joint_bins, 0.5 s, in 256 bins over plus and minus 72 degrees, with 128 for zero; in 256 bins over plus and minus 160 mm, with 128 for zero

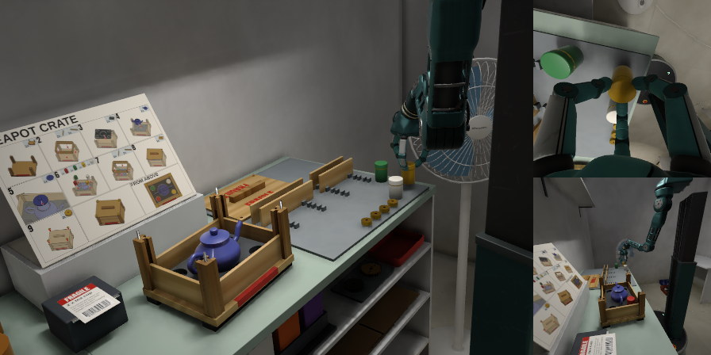R joints 43 13 91 25 -72 140, 427 -259 87, 0 0 -100, -100 7 0, 32, tips 0 -24 151, 21 12 151, -21 12 151. Torso joints 838. Base. Camera -505 752 619, 81 -46 -37, -53 -84 -11

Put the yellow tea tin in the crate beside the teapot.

99 129 139 129 115 129 29 128 128 128 128 128 128 128 128 128 128 128 128 128
